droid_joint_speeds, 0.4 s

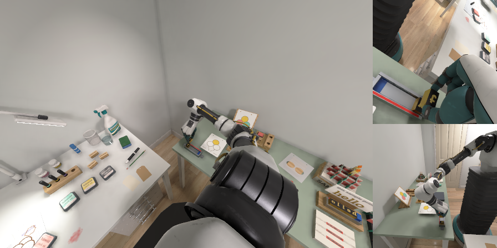R joints 9 56 79 91 -98 -96, 348 -479 898, -1 0 -100, 0 100 0, 13, tips 15 27 124, 15 64 125, 7 45 62, -10 42 56, -22 42 51. Torso joints 424. Base. Head -51 44. Camera 51 -70 1531, 45 -56 -70, -78 -63 0

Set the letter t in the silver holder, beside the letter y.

[0.05, -0.04, -0.03, -0.05, -0.03, 0.00, 1.00, 0.003, 0.001, 0.000, 0.000, 0.000, 0.000, 0.000, 0.000, 0.000, 0.001, 0.004, -0.002, 0.000, 0.000, 0.000, 0.000, -0.002, 0.000, -0.005, 0.00, 0.00]
